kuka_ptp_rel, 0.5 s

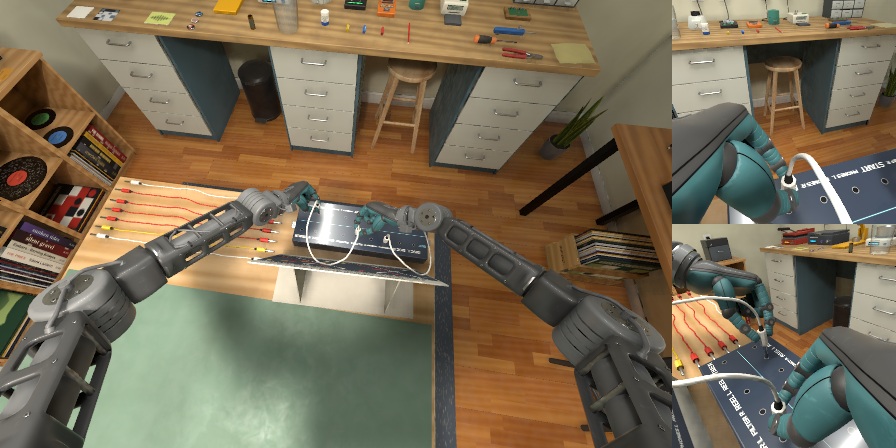R joints 44 37 -71 75 104 -31 -9, 545 -70 105, -27 56 -78, 89 46 2, 3, tips 15 35 124, 16 59 125, 6 45 63, -10 43 56. L joints 53 31 -82 70 68 -20 41, 625 60 104, -7 -54 -84, -99 15 -1, 2, tips 15 -36 123, 16 -60 126, 7 -45 62, -10 -43 56. Torso joints 518. Base. Head 0 65. Camera 221 0 840, 42 0 -91, 0 -100 0

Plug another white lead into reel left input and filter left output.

R: PTP_REL {A1 -0.55, A2 -0.45, A3 0.34, A4 -0.81, A5 0.37, A6 0.00, A7 -1.07}
R: GRIP(0.0)
R: SET_thumb({thumb_x -0.1, thumb_y 0.5, thumb_z 0.0})
R: SET_index({index_x 0.1, index_y 0.4, index_z 0.0})
L: PTP_REL {A1 -0.36, A2 -0.29, A3 -0.08, A4 -0.63, A5 0.35, A6 0.48, A7 -0.63}
L: GRIP(0.0)
L: SET_thumb({thumb_x 1.1, thumb_y -0.7, thumb_z 0.0})
